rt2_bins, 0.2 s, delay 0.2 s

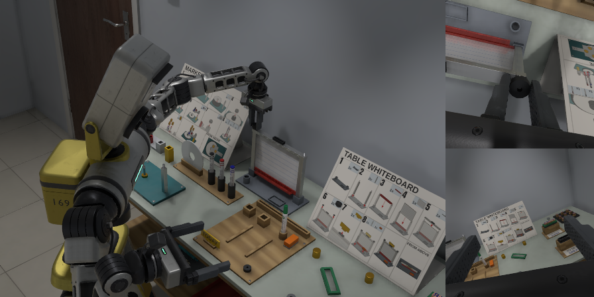R 345 -298 480, 81 58 -7, 57 -82 -10, 110. L 373 631 225, 0 0 -100, -77 64 0, 25. Base. Camera 468 -1180 1310, -10 83 -55, 99 13 2

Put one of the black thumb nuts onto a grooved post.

0 128 128 128 128 128 128 0 128 128 128 128 128 128 162 128 128 128
